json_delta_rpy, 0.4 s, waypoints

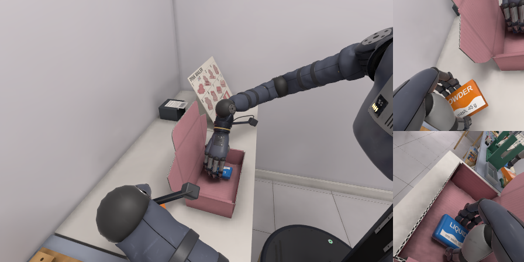R 485 -35 30, 0 3 -100, 6 100 3, 51, tips 15 13 124, 21 79 125, 4 79 126, -12 79 122, -27 75 110. L 614 246 113, 2 -2 -100, -60 80 -3, 51, tips 14 -14 124, 21 -80 125, 4 -80 125, -13 -80 121, -27 -76 109. Base. Camera 413 461 543, 25 -79 -56, -96 -28 -4

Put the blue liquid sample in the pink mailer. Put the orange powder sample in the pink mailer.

{"right": {"position": {"x": 0.1, "y": -0.5, "z": 72.8}, "rotation": {"roll": 0.3, "pitch": 0.0, "yaw": -1.7}, "grip": 0.87, "thumb": {"thumb_x": 0.0, "thumb_y": -16.0, "thumb_z": 0.1}, "index": {"index_x": 0.0, "index_y": 17.1, "index_z": 0.0}, "middle": {"middle_x": 0.0, "middle_y": 17.1, "middle_z": 0.0}, "ring": {"ring_x": 0.0, "ring_y": 18.4, "ring_z": 0.0}, "little": {"little_x": -0.1, "little_y": 20.1, "little_z": -2.7}}, "left": {"position": {"x": -93.3, "y": -9.4, "z": 16.4}, "rotation": {"roll": 0.0, "pitch": 0.3, "yaw": -13.4}, "grip": 0.38, "thumb": {"thumb_x": 0.0, "thumb_y": -18.1, "thumb_z": -2.9}, "index": {"index_x": -0.2, "index_y": 9.8, "index_z": -1.0}, "middle": {"middle_x": 0.1, "middle_y": 6.4, "middle_z": -1.0}, "ring": {"ring_x": 0.1, "ring_y": 2.2, "ring_z": -0.3}, "little": {"little_x": 0.0, "little_y": 0.2, "little_z": 0.0}}, "base": {"forward": 0.1, "left": 0.0, "turn_left": 0.0}}
